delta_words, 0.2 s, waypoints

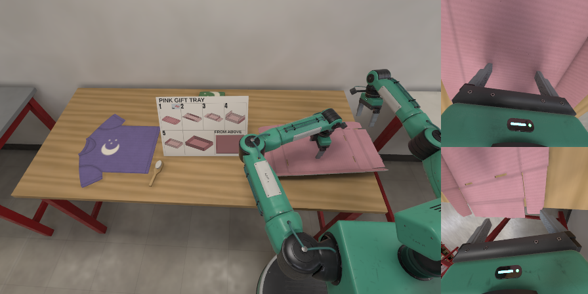R 693 895 790, 0 93 -37, -2 37 93, 110. L 432 953 661, -1 100 0, 4 0 -100, 96. Base. Camera 1777, -3 81 58, 100 4 0

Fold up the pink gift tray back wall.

R right 10 down 3 away 4 tipaway 0 L right 4 down 1 tipaway 0 B500500500
